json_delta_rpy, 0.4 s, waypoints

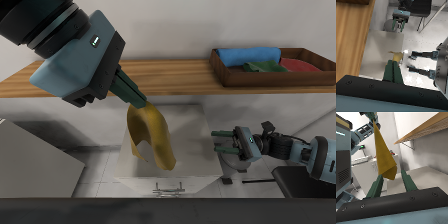R 373 -172 954, 8 100 2, 100 -8 -1, 49. L 344 56 1177, 16 -43 -89, -98 0 -17, 2. Base. Head 0 49. Camera 185 0 1324, 66 0 -75, 0 -100 0

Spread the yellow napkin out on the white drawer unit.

{"left": {"grip": 0.03}, "base": {"forward": -0.2, "left": 0.0, "turn_left": 0.0}, "head": {"pan": 0.0, "tilt": -0.1}}
